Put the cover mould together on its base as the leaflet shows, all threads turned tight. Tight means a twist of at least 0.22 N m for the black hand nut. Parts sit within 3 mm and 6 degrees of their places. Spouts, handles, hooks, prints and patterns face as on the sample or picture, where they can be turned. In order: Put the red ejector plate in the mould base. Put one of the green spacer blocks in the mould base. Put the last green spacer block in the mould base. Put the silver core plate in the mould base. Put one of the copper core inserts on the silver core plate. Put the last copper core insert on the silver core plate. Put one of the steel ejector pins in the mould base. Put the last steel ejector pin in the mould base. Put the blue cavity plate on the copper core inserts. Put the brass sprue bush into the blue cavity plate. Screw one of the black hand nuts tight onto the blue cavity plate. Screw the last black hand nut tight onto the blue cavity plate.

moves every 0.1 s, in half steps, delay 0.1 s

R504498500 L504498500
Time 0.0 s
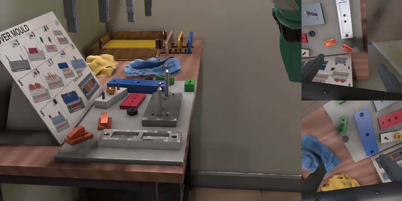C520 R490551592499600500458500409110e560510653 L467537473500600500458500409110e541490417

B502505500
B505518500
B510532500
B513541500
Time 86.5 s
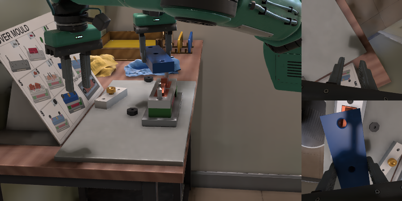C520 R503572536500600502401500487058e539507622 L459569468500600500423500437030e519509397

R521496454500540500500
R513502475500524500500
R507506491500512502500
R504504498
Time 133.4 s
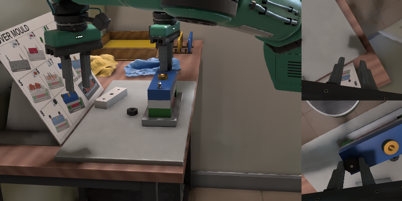C520 R509580546499600500453500412029e542515633 L459569468500600500423500437030e519509397

R504498502502604500500
R504498502502602500500
R504498502502602500500e501478490
R504498502502604498500
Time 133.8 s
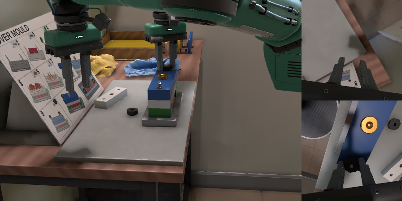C520 R509580546499600500405499469029e542512632 L459569468500600500423500437030e519509397

R502498502502604498500e502474486
R502498502502604498500
R502498502502604498500
R502498502502604498500
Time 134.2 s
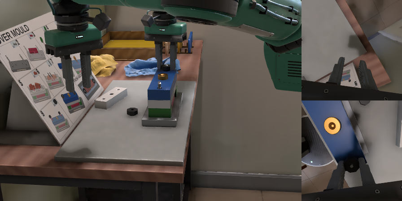C520 R509580546500600501411499546029e543506631 L459569468500600500423500437030e519509397

R502498502502602498500e505472489
R502498502502604498500
R502498502502604498500
R502498502500604498500
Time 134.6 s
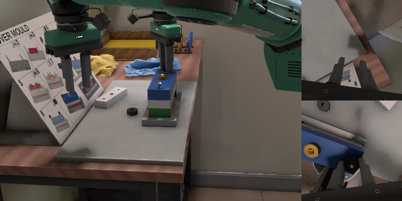C520 R509580546501600500470500595029e544500628 L459569468500600500423500437030e519509397

R502498502500604498500e508466483
R502498502502604498500
R502498502502604500500
R502498504502582500500
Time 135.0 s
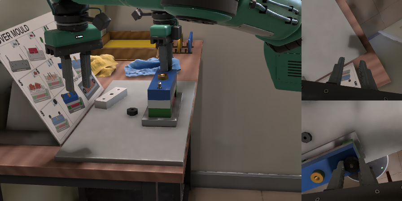C520 R509580546501600499546500589029e546493625 L459569468500600500423500437030e519509397

R502498504502540500500
hold
hold
R502496502502504500514
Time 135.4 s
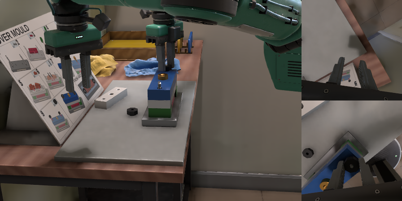C520 R509580546501600499567500574029e548489623 L459569468500600500423500437030e519509397

hold
hold
hold
hold
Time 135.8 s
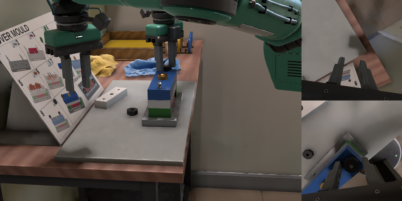C520 R509580546501600500568500573043e548489623 L459569468500600500423500437030e519509397

hold
hold
R504484502 L507498511500494500500
R505468505 L513500524500490500500
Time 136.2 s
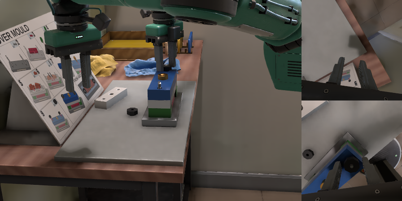C520 R509580546501600500568499573043e548488623 L459569468500600500423500436030e519509397

R510452519 L523504543500482500500e484484518
R520446539 L531512560500474502500e476474529
R531460562 L536522571500468500500
R539480581 L539532577500464500516
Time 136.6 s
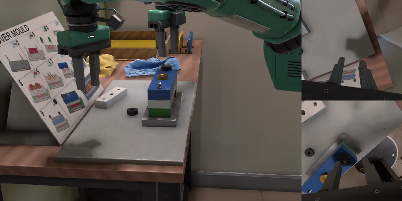C520 R512570552501600500568500573043e553484628 L464572479499600500434500424030e516505401

R544492592 L539542579500464500500
R545496594 L539546579500464500500
R545500594500500502500 L539550579502464500500
R546500592 L539550579502464500500
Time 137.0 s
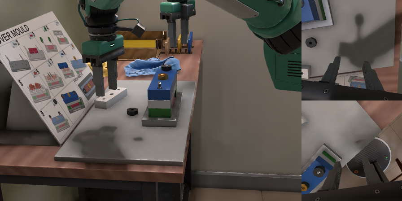C520 R521568572500600499568500573043e566483645 L472582496500600499458499409046e508495414

R544498590e573508567 L539550579502464500500e452482587
R541498581 L539546577500464500500e453488589
R531498560 L536540573500466500500
R520498539 L531532564502470502500
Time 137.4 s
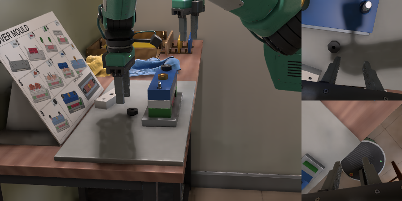C520 R530568591499600499568501573043e582485660 L480593513500600499484499401046e498490433

R510498517 L523522545502478500500e475502556
L517512528502486500500e483510528
L509504511e489512511
hold
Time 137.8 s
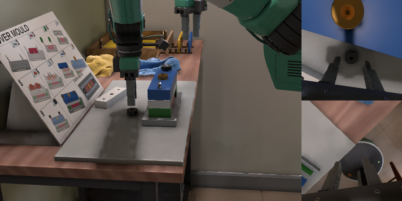C520 R531568594500600499568501573043e587486664 L484597522499600500498500400046e493489446

L502498498500500500500
hold
hold
hold
L498498498
